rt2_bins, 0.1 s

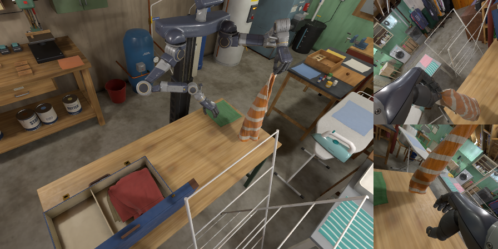R 378 -82 284, 13 11 -99, 76 63 17, 52, tips 15 13 125, 21 80 126, 4 80 126, -13 81 122, -28 82 109. L 558 170 653, 0 0 -100, -97 26 0, 0, tips 15 -37 125, 21 -52 126, 5 -49 126, -13 -47 122, -27 -49 109. Base. Camera 1075 -835 1235, -53 42 -73, 55 83 9

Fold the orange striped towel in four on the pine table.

0 128 128 128 128 128 128 117 128 128 128 128 128 128 128 128 128 128 128 128 128 128 128 128 128 128 128 128 128 255 128 128 128 128 128 128 128 128 128 128 128 128 128 128 128 128 128 128
